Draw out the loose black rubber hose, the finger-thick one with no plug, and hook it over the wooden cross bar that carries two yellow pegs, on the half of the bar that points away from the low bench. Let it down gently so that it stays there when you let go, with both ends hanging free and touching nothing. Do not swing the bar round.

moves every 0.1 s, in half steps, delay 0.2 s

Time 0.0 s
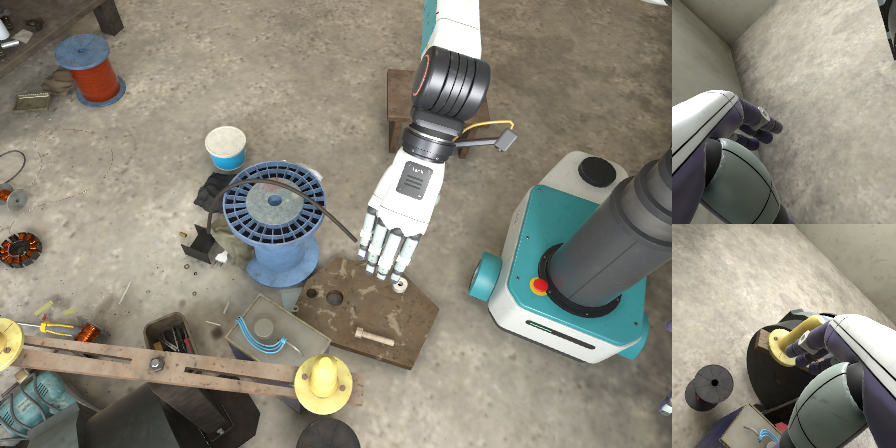C559 R534645326500600500462500407093t515490622i521603619m504605623r487605619l472601598e557595429 L614644285500600500538500592093t515510622i521397619m504395623r487394619l472399598e681650330

hold
R492504509500508500500t500503500i500499500m500499500r500499500l500499500
R483512524501522498500t500508501i500496501m500498500r500498500l500498501
R471520541503536497500t500503500i500498501m500497500r500497500
R463524552504546498500t500509501i500496501m500497500r500496500l500498502
R459526557503552497500t500499500i500501500m500499500r500499500l500501500
R456528557503554497500t500500499i500499500m500497500r500498500l500499501
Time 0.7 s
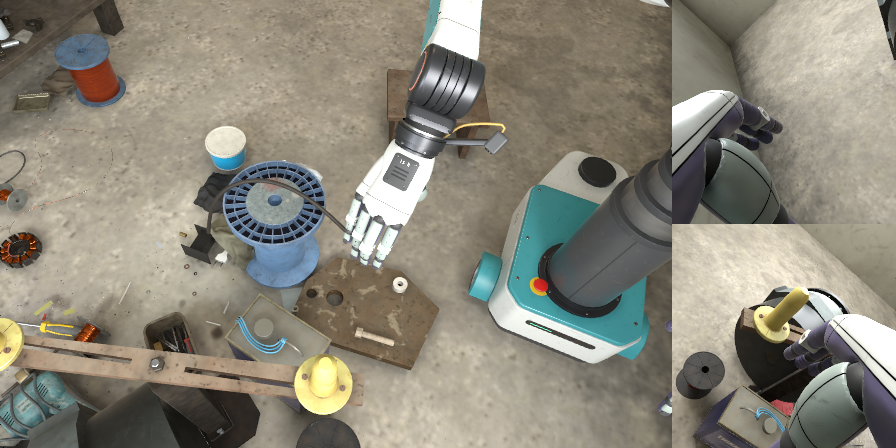C559 R529648332502600501444502417091t515495622i521601620m504603623r488603620l472600599e562598431 L614644285500600500538500592093t515510622i521397619m504395623r487394619l472399598e681650330

R455530559504554495500t500499499m500496500r500497500l500498501
R456530560504554495500t500501499m500495500r500496500l500497502
R456528560503552497500t500503500m500495500r500496500l500497502e525526497
R455528561501552496500t500503500i500499501r500497500e522524495
R453528560501554496500t500504500i500495502m500496500r500496500l501497501e519528490
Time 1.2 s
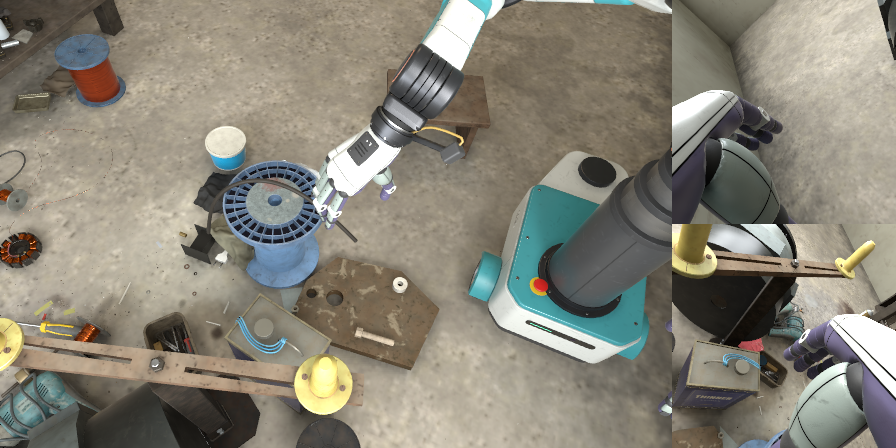C559 R517656348507600502411507455086t515497622i521599620m504598623r488598620l472597601e573607433 L614644285500600500538500592093t515510622i521397619m504395623r487394619l472399598e681650330

R456528560501554496500t500504501i500489503m500499500r500496500l501496502e516530487
R456528560501554496500t500516500i500484503m500496500r500496500e510528485
R456528560500554497500t500501500i500501500m500498500r500499500l500502499e505526481
R456528560500554497500t500501499i500503499m500495500r500497500l500501500
R456528560498554496500t500497500i500502500r500497500l500498501
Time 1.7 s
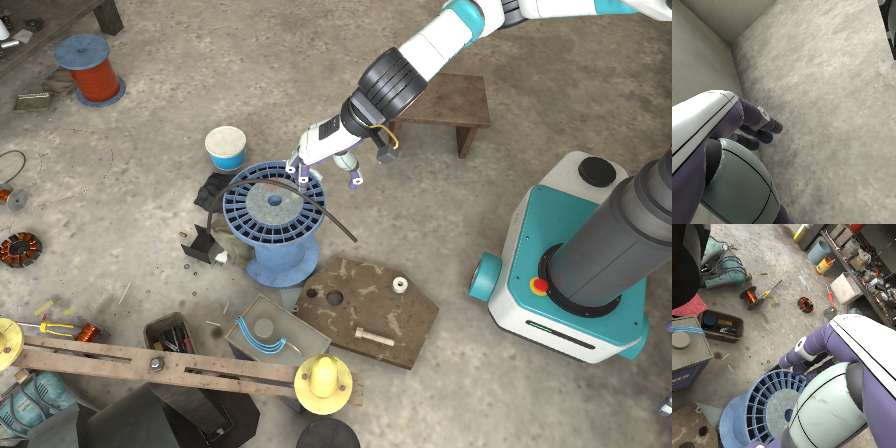C559 R505664365512599497401512505067t515508623i521587623m504593623r488592620l472592603e578615430 L614644285500600500538500592093t515510622i521397619m504395623r487394619l472399598e681650330

R456528560498552496500t500502500i500496501m500495500r500496500
R458528561498552496500t500503500i500492501m500499500r500496500l500496502
R457528563500554497500t501516499i500487501m500496500r500496500l500495502
R456528560498554499500t500499500i500499500m500498500r500499500l500499500e479516472
R456528560497554497500t499500500i500500499m500495500r500497500l500497501
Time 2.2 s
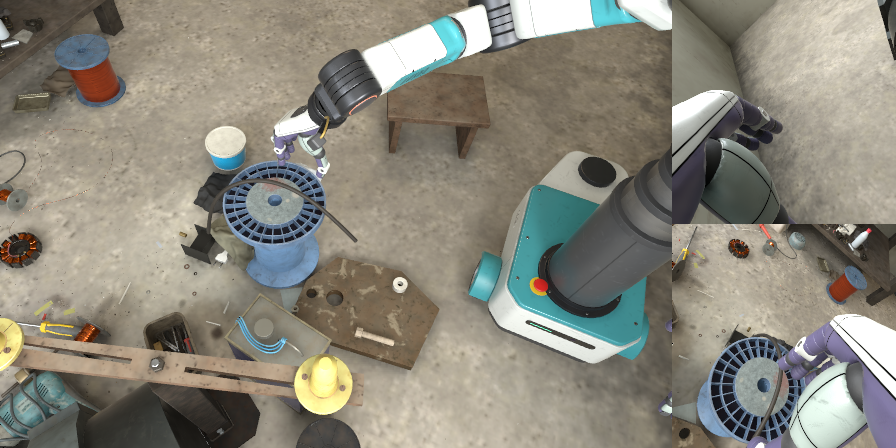C559 R493672381512599488416517552064t515508622i521586623m504588623r488588620l472590604e577622423 L614644285500600500538500592093t515510622i521397619m504395623r487394619l472399598e682650330

R458528561497554497500t499497500i500501499m500496500r500496500l500496501
R456528560496554499500i500497500m500495500
R456528560497552500500t500503500i500497500r500496500l500497501
R460528558497550500500t500504500i500496500m500496500r500496500
R463526555497548500500r500496500
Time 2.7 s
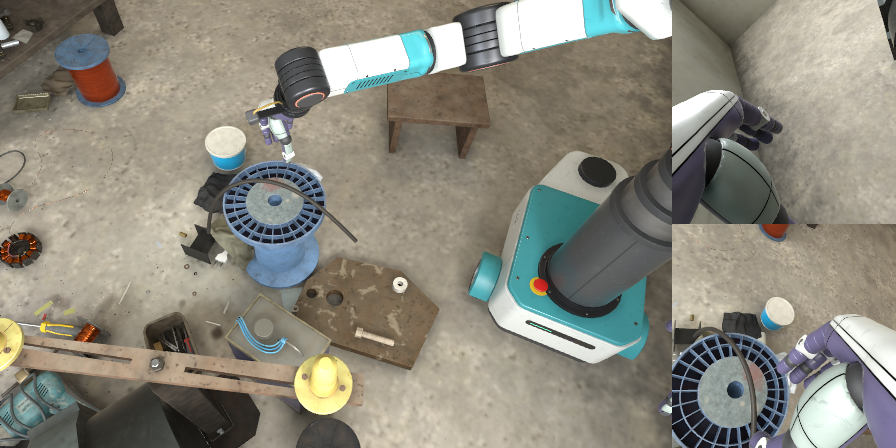C559 R481680398506598479454521586055t515512622i521582623m504582623r488583620l472584606e570626414 L614644285500600500538500592093t515510622i521397619m504395623r487394619l472399598e681650330

R466522547497544500500t500503500i500497500m500497500r500497500l500497501
R471516538499536502500t500503500l500496501
R483510524499522502500t500501500i500498500
Rt501511498i500493500m500496499
R499498502502502501500t500501500i500500501m500499500
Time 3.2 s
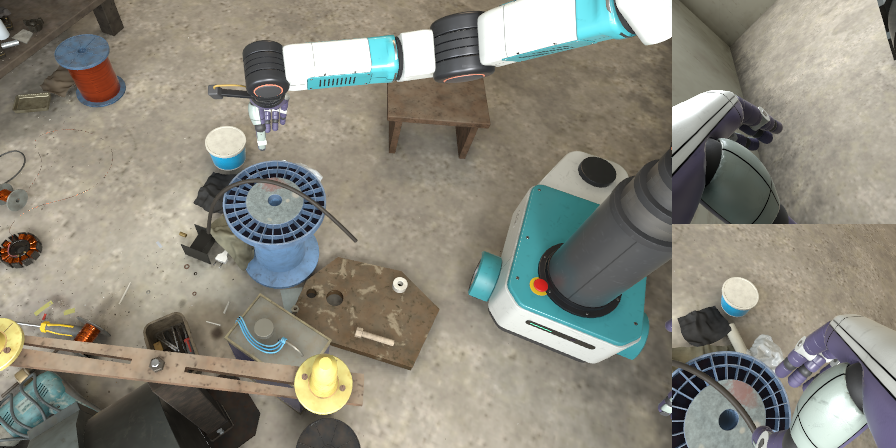C559 R472687411497597475491524597046t515516622i521578623m504578623r488579620l472581607e559625405 L614644285500600500538500592093t515510622i521397619m504395623r487394619l472399598e681650330

Rt500504499i500498500m500498500
Rt500496501i500504500m500502501
R500504500 L500504500e506506479
R500516503e500524490 L500518500e516520446
R500532503501500498500m500501500e502544481 L502536501e521534424
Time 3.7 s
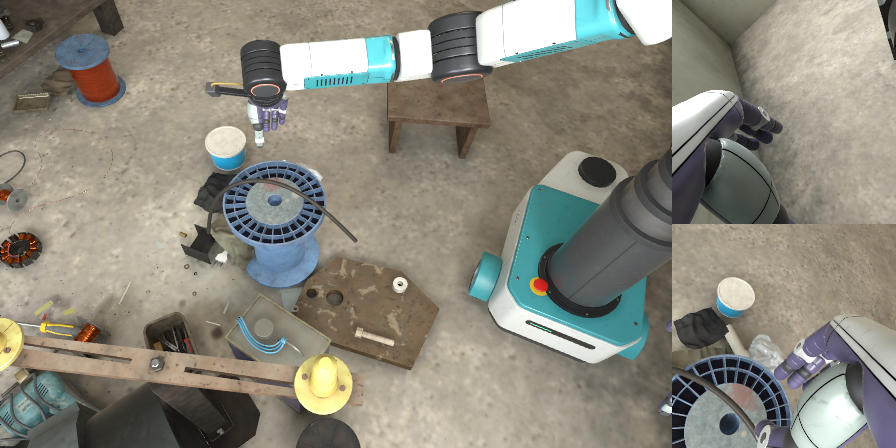C559 R472687411496597476493524597040t515521621i521575623m504576623r488579620l472580607e558624404 L614644285500600500538500592093t515510622i521397619m504395623r487394619l472399598e681650330

R502546501e502556476 L502548501503500500500e517542439
R500554500e502558473 L500554500e512544473
R500550500e503554477 L500548500e504544493
R500540500e503550484 L500540500e498544496
R500538500e503550484 L500538500e497544497
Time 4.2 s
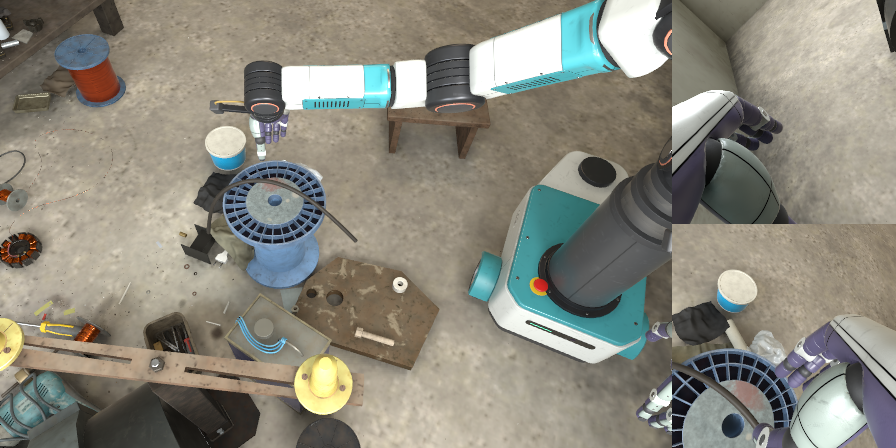C559 R472699412497597476493524597045t515518622i521578623m504578623r488579620l472580607e558636399 L614656285500600501538499592093t515510622i521397619m504395623r487394619l472398598e686659316

R501540498e502550481 L500538500e496544499
R501534498e502550481 L500532500e491542498
R498520499e502546481 L500518500497500500500e485536496
R498506499499500502500e501526486 L500504500
hold
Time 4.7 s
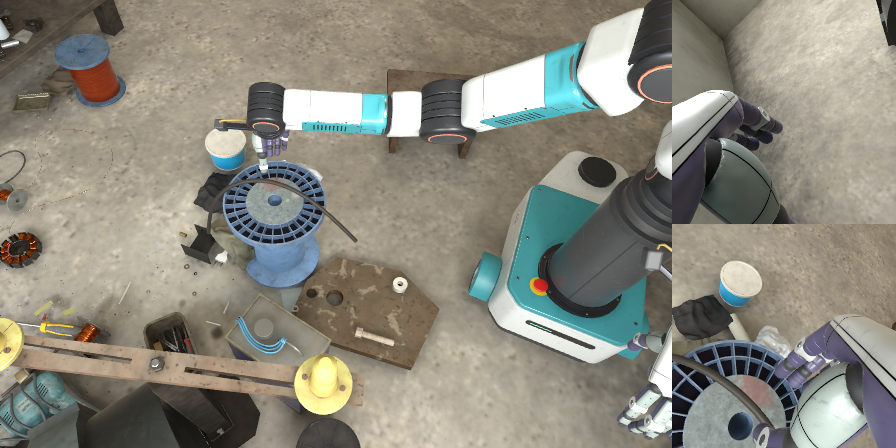C559 R472709412497597476493523597045t515518622i521578623m504578623r488579620l472580607e558649394 L614666285500600501538499592093t515510622i521397619m504395623r487394619l472398598e685671316

hold
hold
hold
R503524500t500503500i500497500m500496500r500497500l500497500
R503548500t500504499i500498500m500498499r500493500l500494501
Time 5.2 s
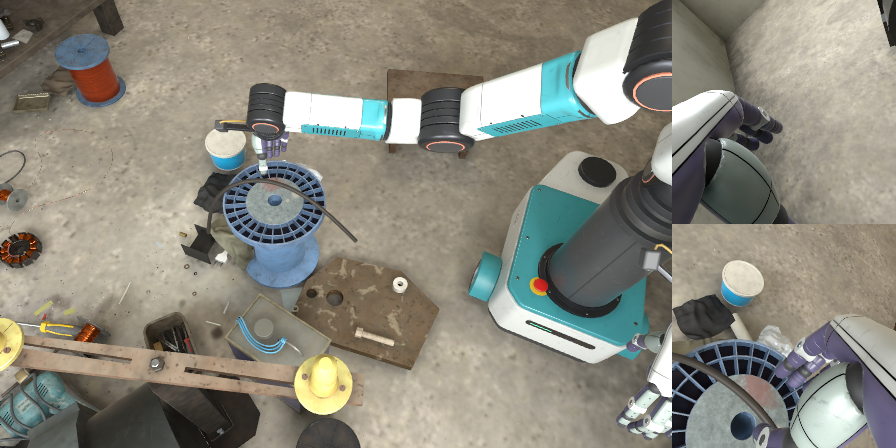C559 R472709411496597476493524597045t515518622i521578623m504578623r488579620l472580607e558653392 L614666285500600500538500592093t515510622i521397619m504395623r487394619l472398598e684673315

R504556498t500509498i500495499m500497499
R503550500500502500500t500502500i500497500m500497500r500498500l500501500
R502544501t500503500i500495500m500496500r500498500l501499500
R500536500t500501501m500496500r500495500l501496500
R503530500t500503500i500495500m500495500
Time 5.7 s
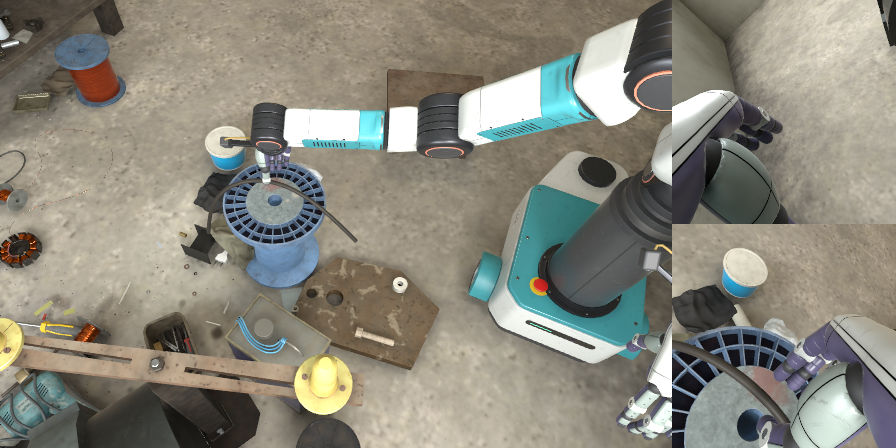C559 R472720411497597476494524597034t515524621i521573623m504574623r488572620l472575608e557653389 L614666285500600500538500592093t515510622i521397619m504395623r487394619l472398598e684673315

R502522501t500503500i500496500m500495500l500495500
R500512500i500499500m499500500
Rt500507499i500497500m500499500
Rt499501500i500499500m500499500
Rt500502500i500498500r500497500l500497500
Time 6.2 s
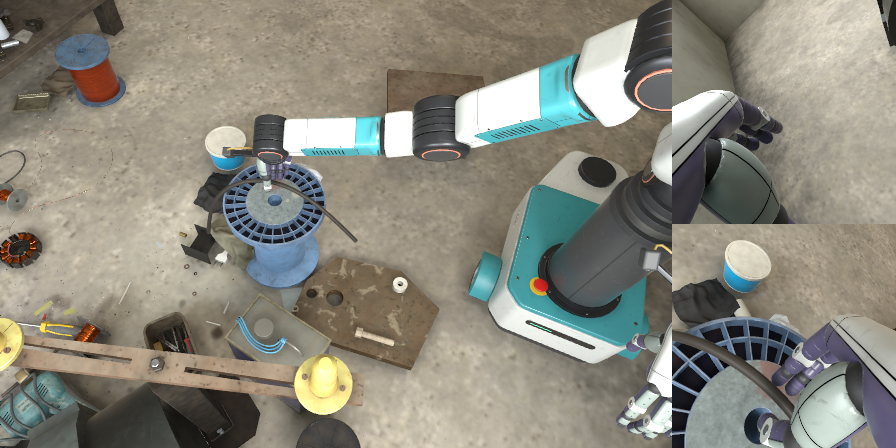C559 R472727411497597476494524597026t516527622i521568623m504569623r488568620l473570608e555653387 L614666285500600500538500592093t515510622i521397619m504395623r487394619l472398598e684673315

Rt500505498i500495499m500497499r500494500l500494500
Rt500501501i500497500m500498500r500497500l500497500
Rt500503501i500496500m500496501r500495500l500496500
Ri500498500m500497501r500494500l500496500
Rt500504500i500496499m500495500
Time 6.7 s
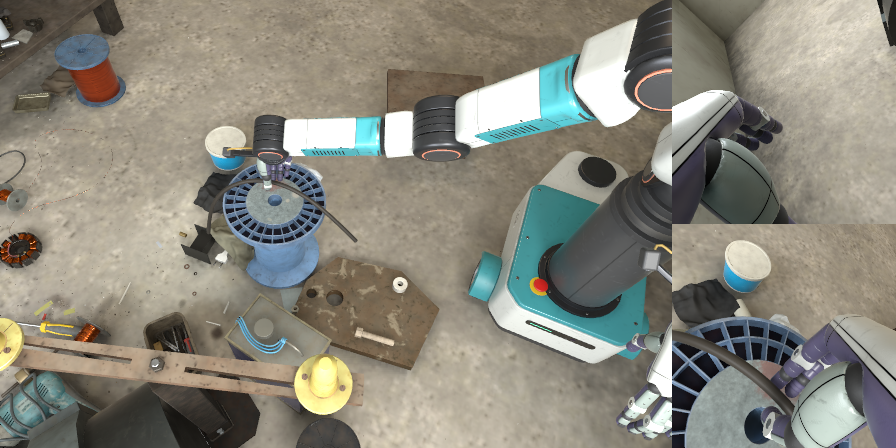C559 R472727411497597476494524597018t515532621i521563623m504566622r488563620l472565608e555653387 L614666285500600500538500592093t515510622i521397619m504395623r487394619l472398598e684673315

Rt500505500i500496499m500494500r500494500l500496500
Rt500505500m500494500r500494500l500496500
Rt500504500i500500501m500495500r500494500l500496500
Rt500505500m500494500r500494500l500496500
Rt500506500m500494500r500494499l500495499
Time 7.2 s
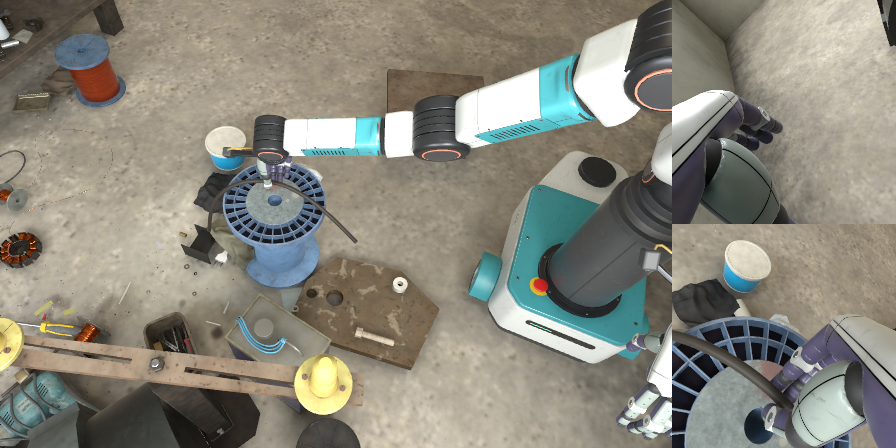C559 R472727411497597476494524597007t515536622i521559622m504558623r488554620l472559608e555653387 L614666285500600500538500592093t515510622i521397619m504395623r487394619l472398598e684673315

Rt500507499i500497499m500494499l500495499
Rt500502499i500495499m500492499l500495499
Ri500496499m500497498l500496499 L500498500
Ri500499500
Ri500498499r500499500
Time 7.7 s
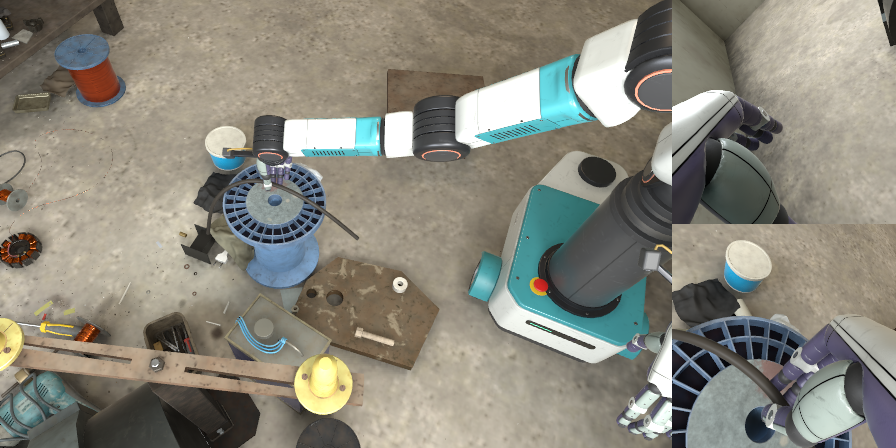C559 R472727411497597476494524597007t515535624i521559622m504554625r487549620l472552607e555653387 L614666285500600500538500593093t515510622i521397619m504395623r487394619l472398598e684673315

Ri500495499
Ri500497499
R500498497i500501500
Ri500499500
R500500500i500495499
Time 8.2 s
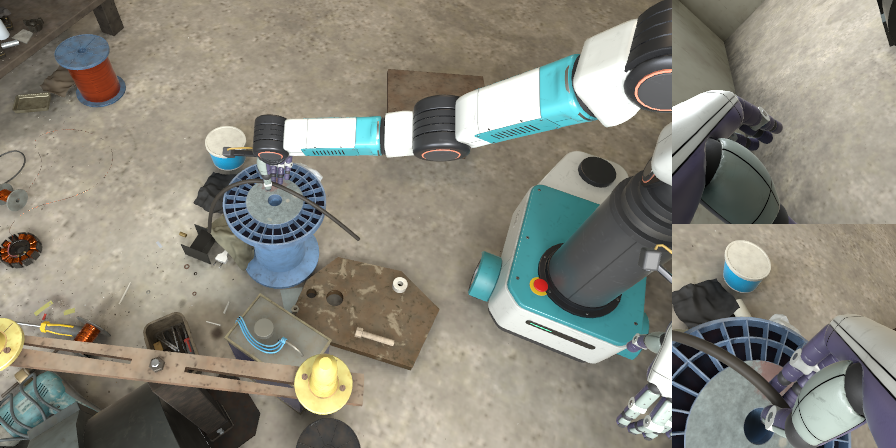C559 R472727411497597476494524597007t515534623i521558622m504554623r487549620l472550606e555653387 L614666285500600500538500592093t515510622i521397619m504395623r487394619l472398598e684673315

hold
hold
Ri499495499
hold
Rt500507498i499498499r500501500l500502501
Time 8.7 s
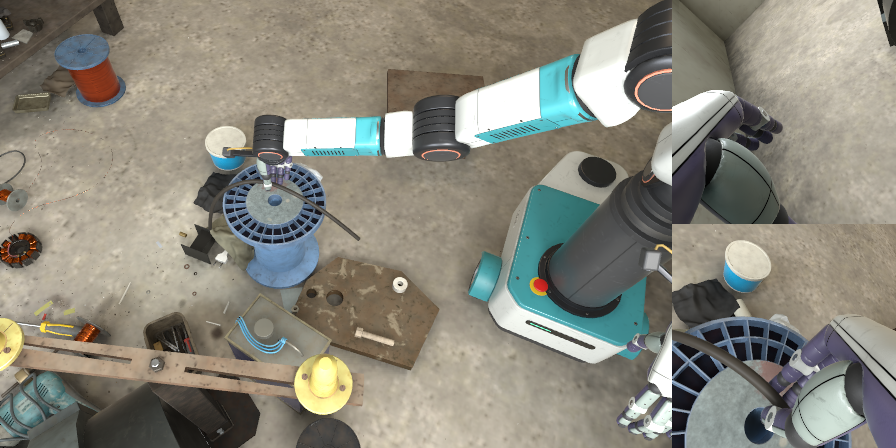C559 R472727411497597476494524597007t515534623i522557622m504554623r487549620l472550606e555653387 L614666285500600500538500592093t515510622i521397619m504395623r487394619l472398598e684673315

Rt501512496i500496499m500497499
Rt501515495i500494498m501496498
hold
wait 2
R500498500 L500498500
R498492499e500494500 L500490500e502492501
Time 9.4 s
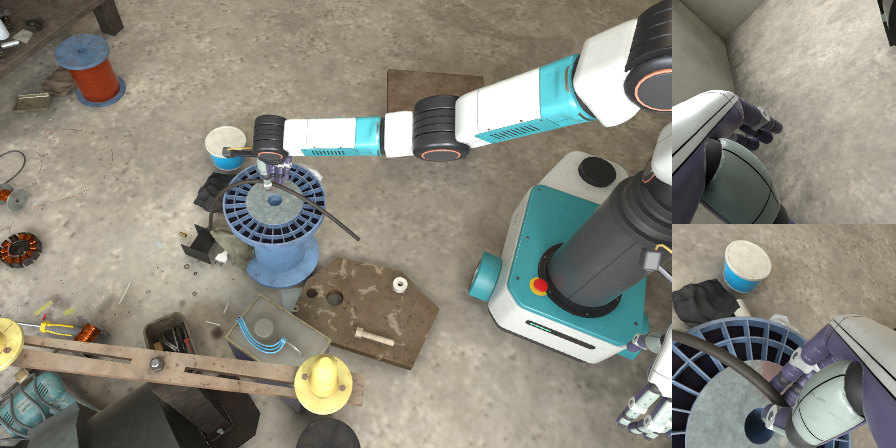C559 R472727411497597476494524597005t515535623i522557622m504554623r487550620l472552607e555653387 L614666285500600500538500592093t515510622i521397619m504395623r487394619l472398598e684673315

R500482497499500502500e500482500 L500480500e502480501
R500470497e502472501 L502468501499500502500e503468503
R500460500e502464501 L502460501e503462503
R500452500e503460503 L500452500e497456500
R500446500e503460505 L500446500e493454499
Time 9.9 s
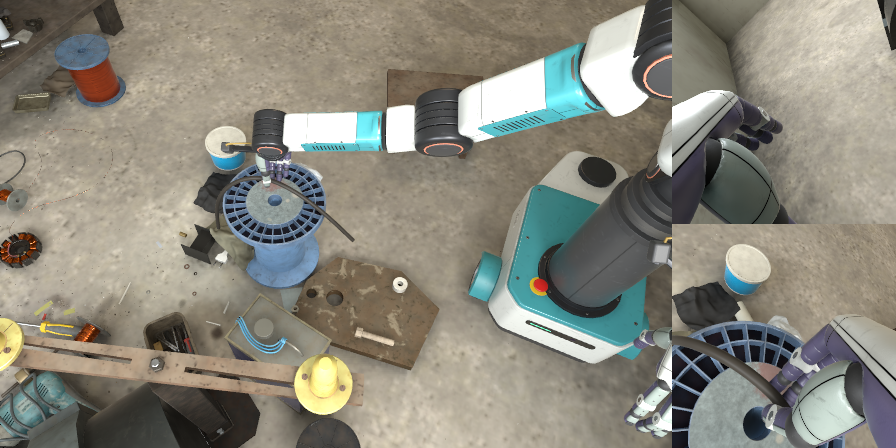C559 R472723411496597475494525597005t515535623i522558622m504555623r487550620l472552607e555649387 L614660285500600499538501592093t515510622i521397619m504395623r487394619l472398598e684670315

R500452500e502460504 L500452500e497456500
R500460500e500460503 L500460500e503458503
R500460500e500460503 L502462501e503458503
R500460500e500460503 L502460501e505458504
R502460501e500458503 L500460500e503458503
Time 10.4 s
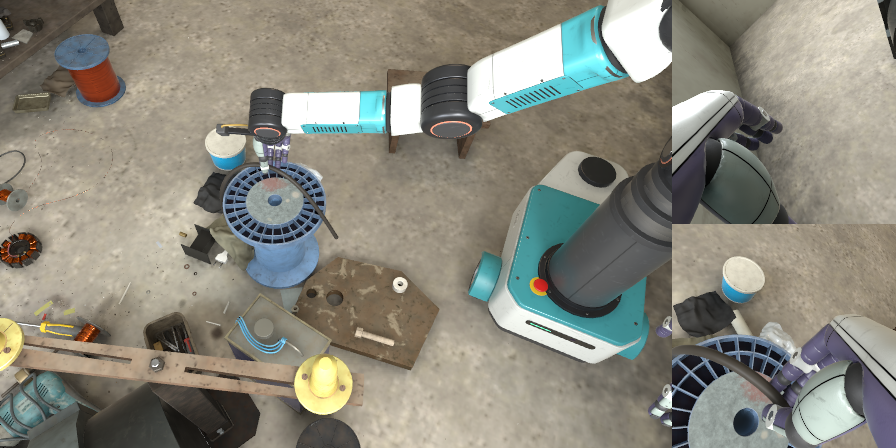C559 R472710410496597475494525597005t515535623i522558622m504555623r487550620l472552607e556638388 L614647285500600499538501592093t515510622i521397619m504395623r487394619l472398598e683657316

R502458501e500458503 L500458500e503456503
R500458500e499456502 L500460500e505456504
R500460500r500499499e499456502 L500460500e505456504
R500458500e500456503 L502460501e503456503
R502458501e500458503 L502458501e503456503
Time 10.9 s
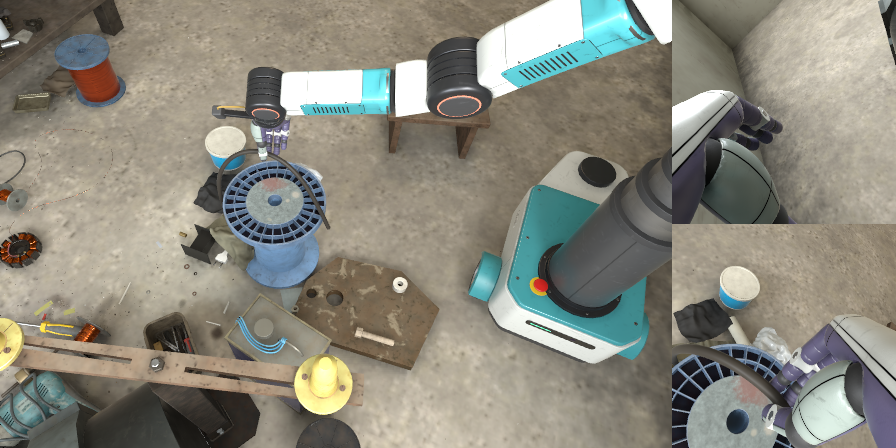C559 R472699410496597475494525597005t515535623i522558622m504555623r487550620l472552607e556627389 L614636285500600499538501592093t515510622i521397619m504395623r487394619l472398598e684645316

R502456501e500458503 L500456500e502456501
R502458501e499456502 L500460500e503456503
R499458502e497454503 L500460500e503456505
R500458500e497454503 L502460501e502456504
R502458501e500456503 L500458500e503456503
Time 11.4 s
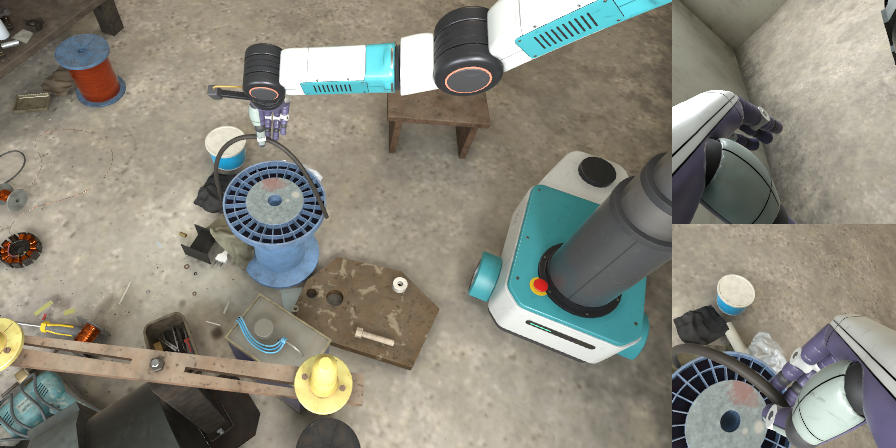C559 R472688411496597475494525597005t515535623i522558622m504555623r487550619l472552607e556615390 L614626285500600500538501592093t515510622i521397619m504395623r487394619l472398598e684633317

R502462501e497454500 L501464498e505456504
R502472501e493452499 L500474500e511460506
R502482501e494468498 L502484501501500498500e507474504
R502492501501500498500e498488499
hold
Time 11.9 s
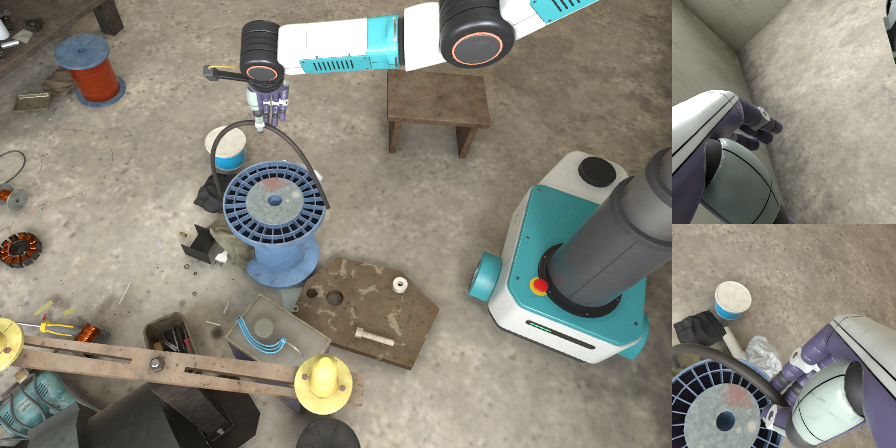C559 R472678411496597475494525597005t515535623i522558622m504555623r487550619l472552607e555602390 L614616285500600500538500592093t515510622i521397619m504395623r487394619l472398598e686621318

L500498500
hold
hold
hold
hold
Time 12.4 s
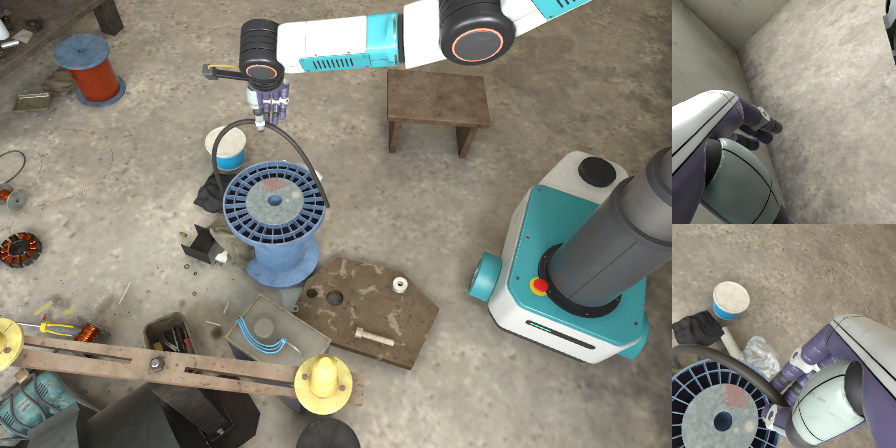C559 R472678411497597476494524597005t515535623i522558622m504555623r487550619l472552607e555601390 L614616285500600500538500592093t515510622i521397619m504395623r487394619l472398598e686620318

hold
hold
hold
hold
hold
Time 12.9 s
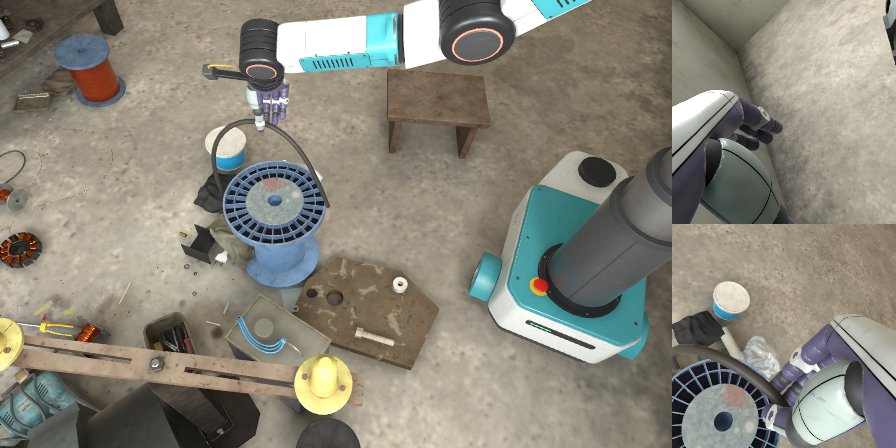C559 R472677411497597476494524597005t515535623i522558622m504555623r487550619l472552607e555601390 L614616285500600500538500592093t515510622i521397619m504395623r487394619l472398598e686620318

hold
hold
R500494500
R500474500500496500500
R500450500502492501500
R500428497502488501500
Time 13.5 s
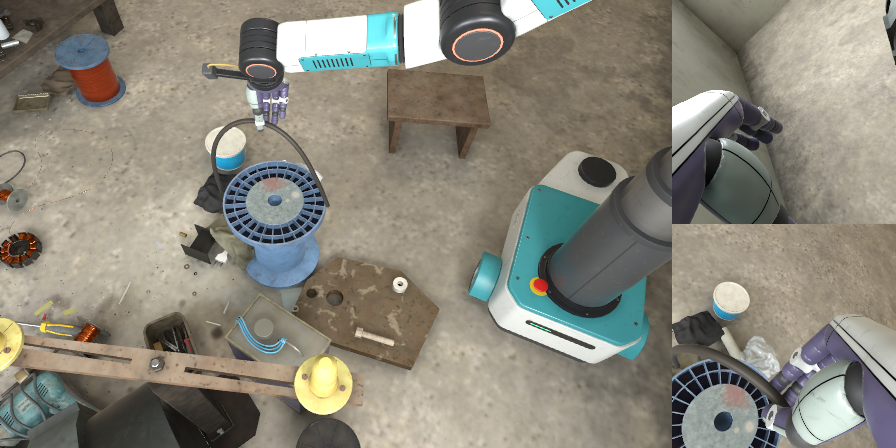C559 R472676411497597476494524597005t515535623i522558622m504555623r487550619l472552607e555601390 L614616285500600500538500592093t515510622i521397619m504395623r487394619l472398598e686620318

R499414494502484501500
R501406480503480500500
R502404466503476500500
R505408447503472500500
R505416434503468500500
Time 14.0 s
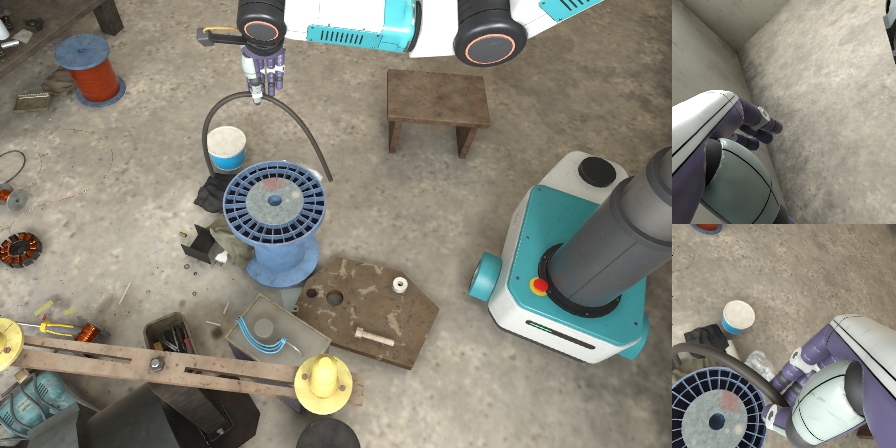C559 R473655408499597478479522595005t515536623i522558622m504555623r487550619l472552607e561605394 L614616285500600500538500592093t515510622i521397619m504395623r487394619l472398598e686620318

R506426423504466501500
R507434415503464503500e498500499
R507436413503464503500
R507436413503466503500
R506436414502466501500
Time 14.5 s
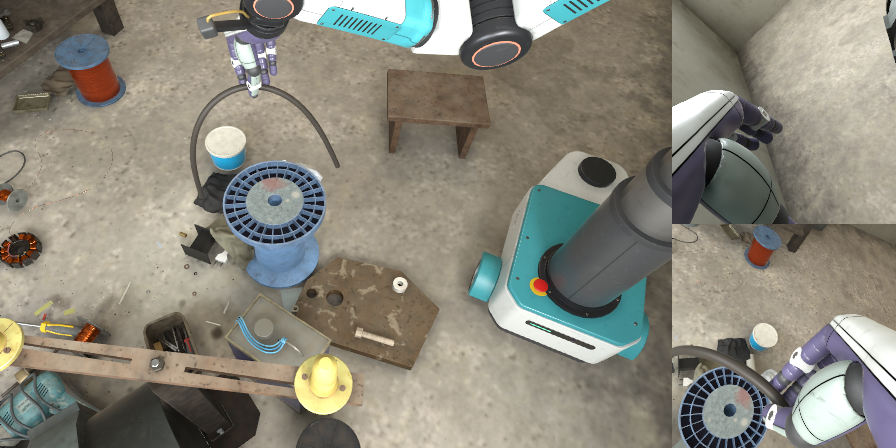C559 R474636390504598482453518587005t515536623i522558622m504555623r487550619l472552607e563606394 L614616285500600500538500592093t515510622i521397619m504395623r487394619l472398598e686620318

R506436414502464501500
R507436413503464503500 L500500500
R508434411502464504500 L500500500
R507436410502464504500e468478482
R507438413502466504500e467474481
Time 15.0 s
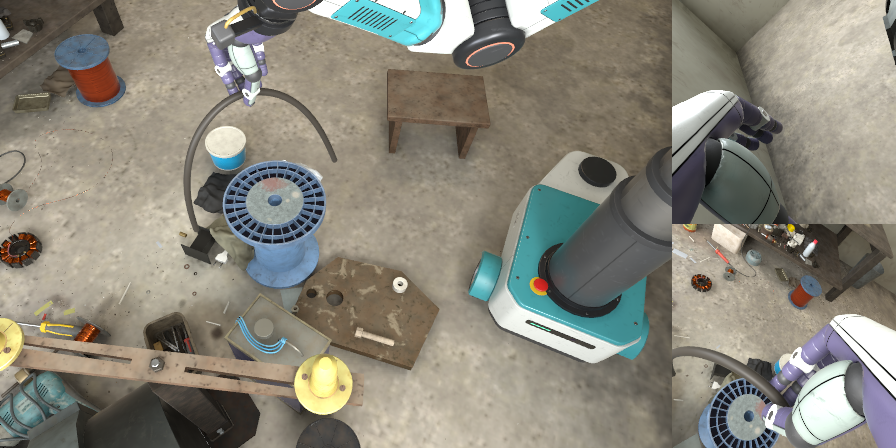C559 R476616365506599488425513564005t515536623i522558622m504555623r487550619l472552607e558603390 L614616285500600500538500592093t515510622i521397619m504395623r487394619l472398598e686620318

R508444414500466503500
R508450408500464503500
R506458401499466504500
R505468399499466504500
R505478396501468506500
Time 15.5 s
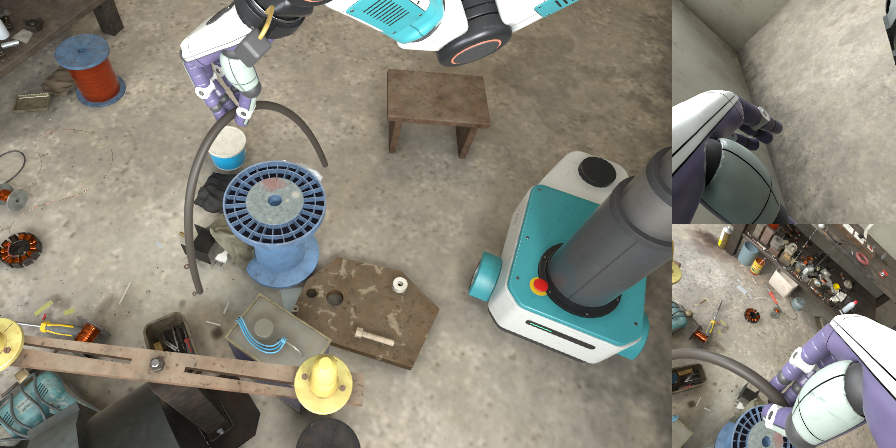C559 R478602342506600492408509539005t515536623i522558622m504555623r487550619l472552607e549597383 L614616285500600500538500592093t515510622i521397619m504395623r487394619l472398598e686620318

R506486394499468504500
R505494393499470504500
R504504394499470504500
R503522399497470503500
R503540404497472503500
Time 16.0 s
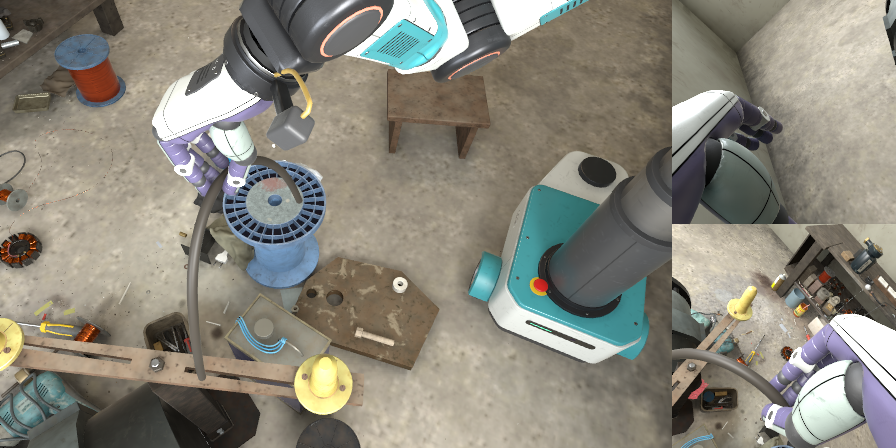C559 R479597310504600495400504507005t515536623i522558622m504555623r487550619l472552607e544592370 L614616285500600500538500592093t515510622i521397619m504395623r487394619l472398598e686620319

R503564420497476503500e513512475
R502584440497480503500e519520490
R502600466497486503500e524528502
R503606484497492503500
R501610496497496500500
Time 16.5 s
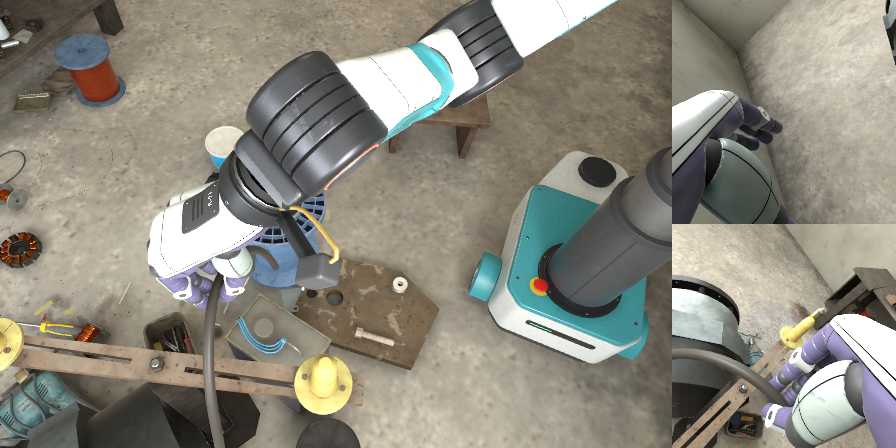C559 R479613289502600495401502484005t515536623i522558622m504555623r487550619l472552607e546593360 L614616285500600500538500592093t515510622i521397619m504395623r487394619l472398598e686620318

R500610500497496500500
R500606503
R500602503499498502500
R502594501
R502584501502498501500
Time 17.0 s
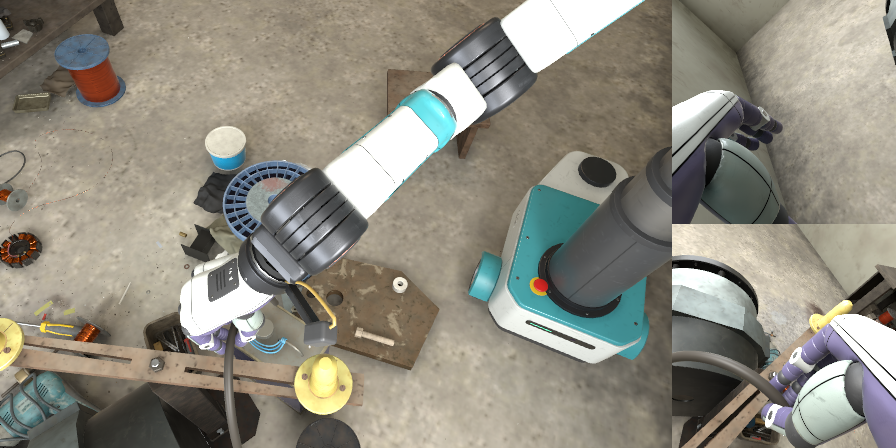C559 R479642288502600494402501479005t515536623i522558622m504555623r487550619l472552607e553600361 L614616285500600500538500592093t515510622i521397619m504395623r487394619l472398598e686620318

R502574501
R502568501499500502500
R500558503
R502550501
R500540500
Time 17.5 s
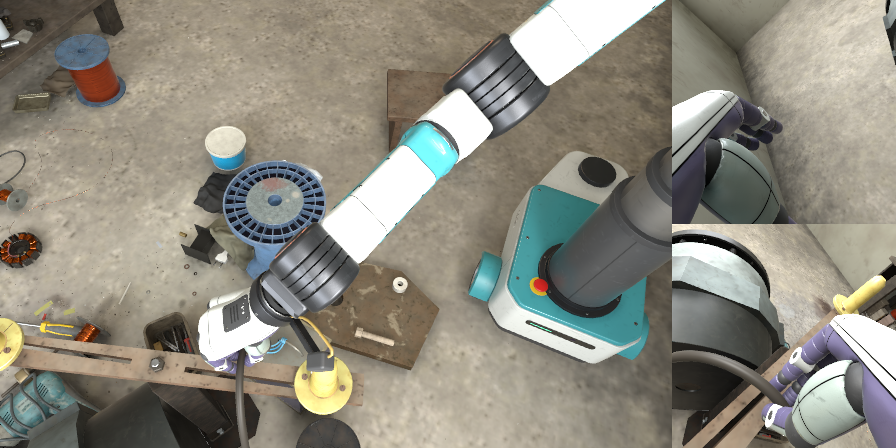C559 R480664288502600495402500478005t515536623i522558622m504555623r487550619l472552607e557603358 L614616285500600500538500592093t515510622i521397619m504395623r487394619l472398598e686620318

R500532500
R500524500
R500516500
R500508500
hold
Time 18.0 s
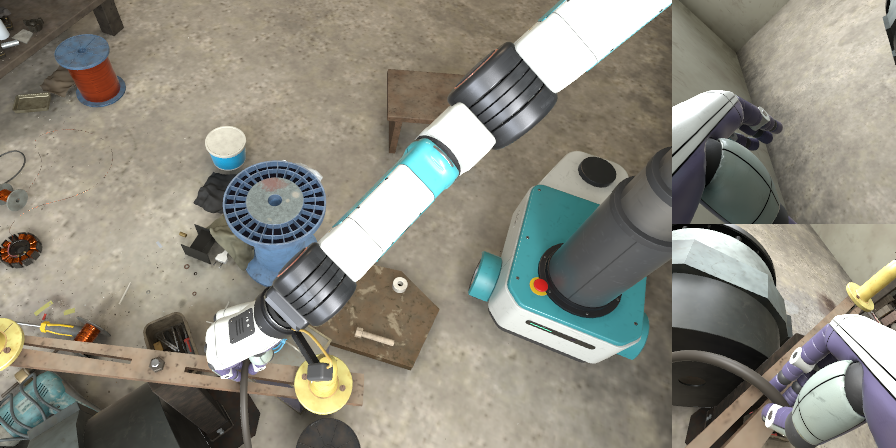C559 R480674288501600494402500478005t515536623i522558622m504555623r487550619l472552607e558603354 L614616285500600500538500592093t515510622i521397619m504395623r487394619l472398598e686620318

hold
hold
hold
hold
Rt501507497i499498500m500500499r500505501l499504501
Rt500497499i499506501m499509500r500514502l499511502
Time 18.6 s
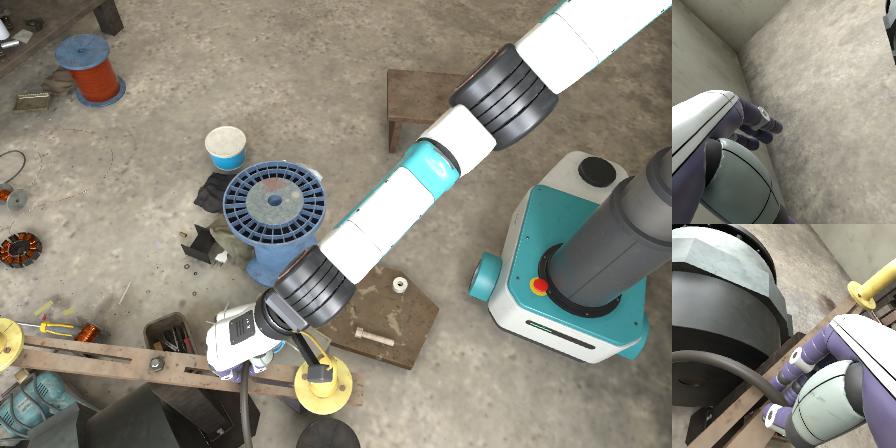C559 R480674288501600494402500478005t515536623i522558622m504555623r487550619l472552607e558602353 L614616285500600500538500592093t515510622i521397619m504395623r487394619l472398598e686620318

Rt500490499i499511501m500514500r499519500l500518501
Rt500489500i500512501m500514500r501516499
Rt500491500i500508500m500508500l501508500
Rl501505500
Rt500499500r500501500
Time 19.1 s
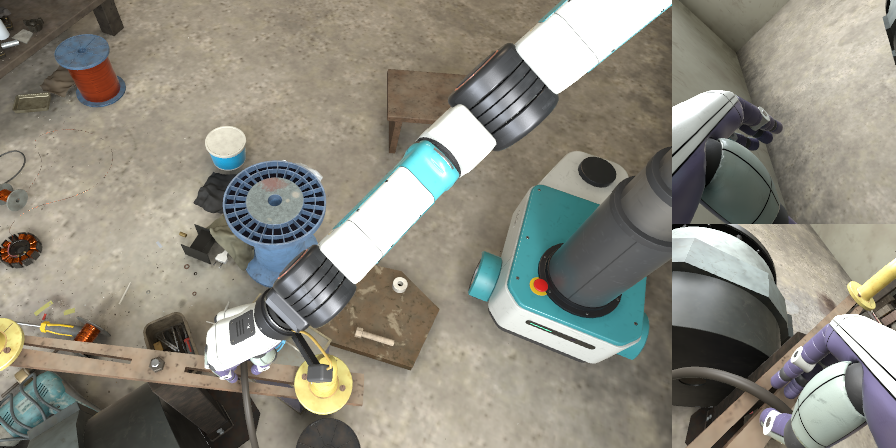C559 R480674288501600494402500478023t515529622i521567623m504567623r487567620l471567608e558602353 L614616285500600500538500592093t515510622i521397619m504395623r487394619l472398598e686620318

hold
hold
R502496501t500499500i500501500m500502500r500502500l500502500
R502480501
R500458500
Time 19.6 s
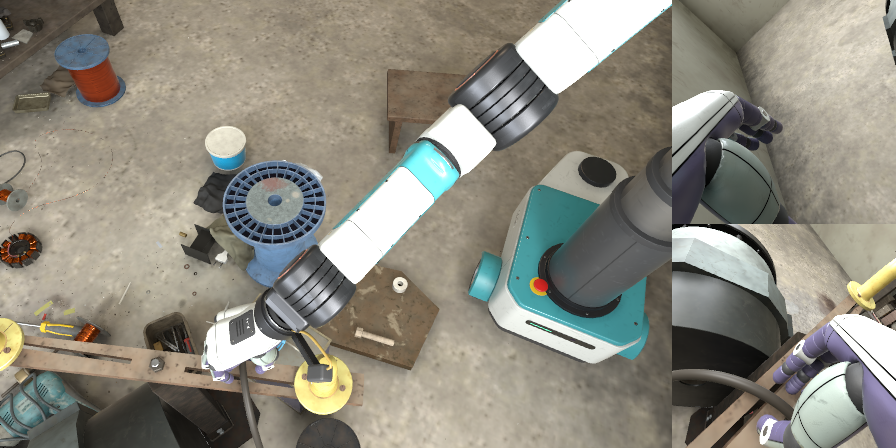C559 R480674288501600494402500478030t515525622i521570623m504570623r488571619l472572608e558602353 L614616285500600500538500592093t515510622i521397619m504395623r487394619l472398598e686620318

R499438502t500496500i500503500m500503500r500503500l500503500
R502428507t500498500i500501500m500501500r500501500l500501500
R502416520t500495500i500504500m500504500r500504500l500504499e485498547
R502412535t500499500i500501500m500501500r500501500l500501500
R504418555t500496500i500504500m500504500r500504500l500504499
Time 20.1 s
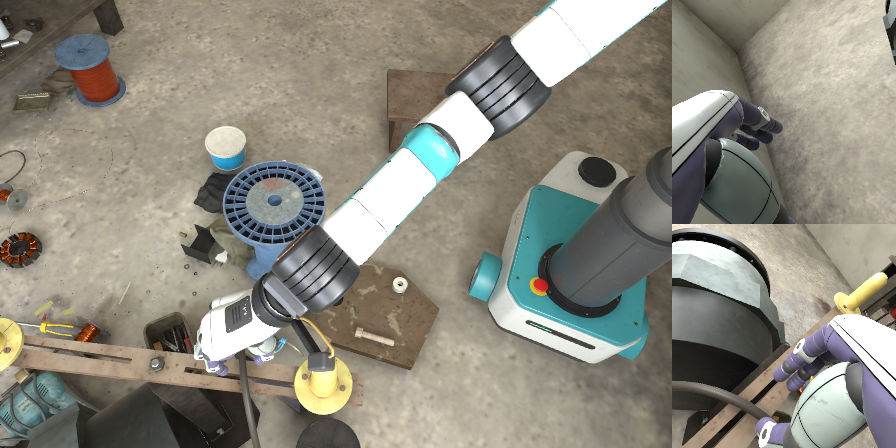C559 R480662288501600494402500478036t515522622i521573623m504573623r488574619l472575608e557603359 L614616285500600500538500592093t515510622i521397619m504395623r487394619l472398598e686620318

R507428570t500499500i500501500m500501500r500501500l500501500
R506442578t500496500i500504500m500504500r500504500l500504499
R506454578t500499500i500501500m500501500r500501500l500501500
R504466568t500496500i500504500m500504500r500504500l500504499
R504474552t500493500i500506500m500506500r500506500l500506499
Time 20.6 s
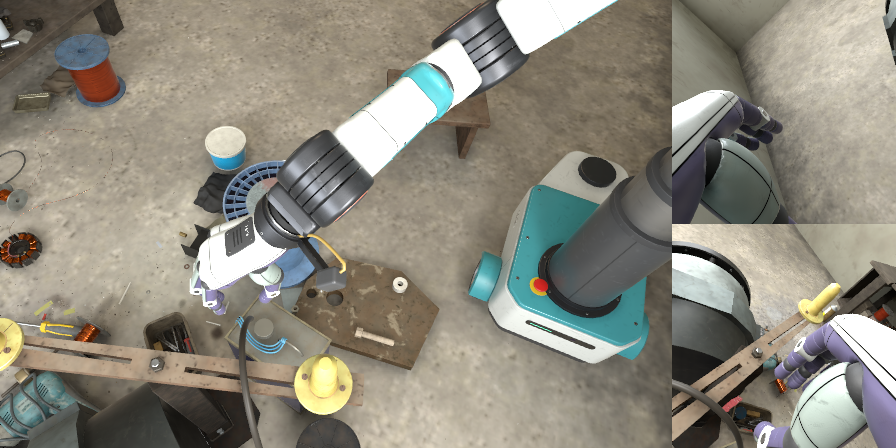C559 R481641304501600494402499478042t515519622i521576623m504577623r488577619l472579607e555603378 L614616285500600500538500592093t515510622i521397619m504395623r487394619l472398598e686620318

R502486530t500490500i500510500m500509500r500509500l500508498
Rt500489500i500510500m500510500r500510500l500509497
Rt500493500l500506498
hold
hold
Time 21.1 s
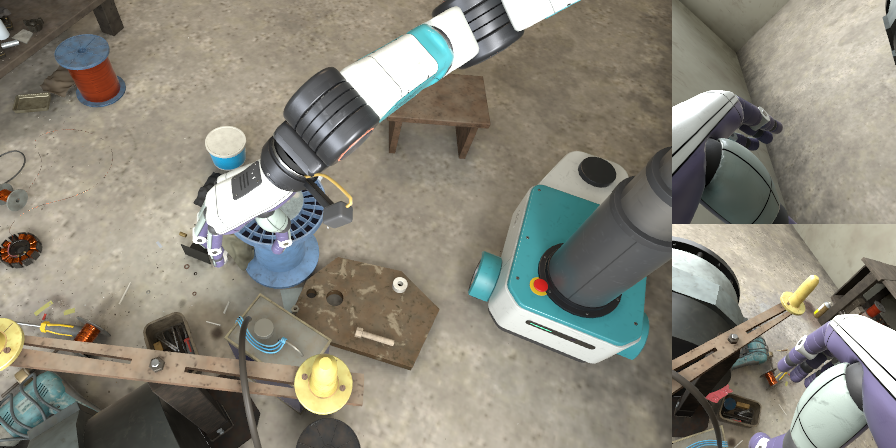C559 R482636315501600494402500478063t515509622i521587623m504586623r487587619l472588605e555602388 L614616285500600500538500592093t515510622i521397619m504395623r487394619l472398598e686620318

hold
hold
hold
hold
hold
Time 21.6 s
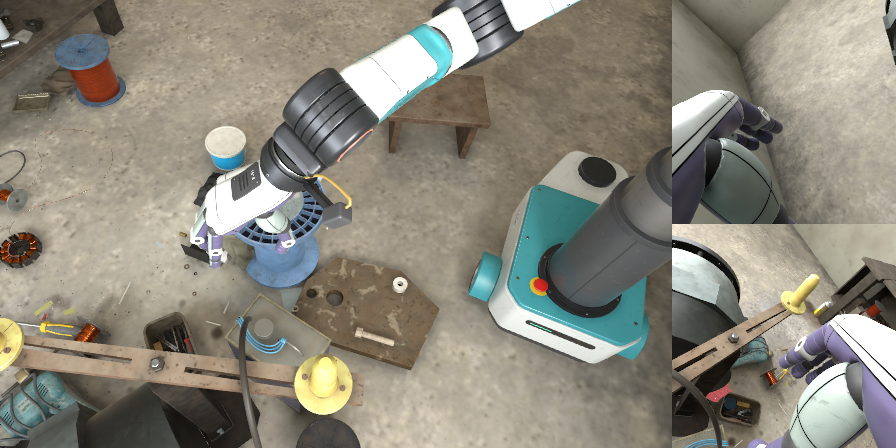C559 R482636315501600494402500478069t515505622i521590623m504590623r487590619l472591604e555602388 L614616285500600500538500592093t515510622i521397619m504395623r487394619l472398598e686620318

hold
hold
hold
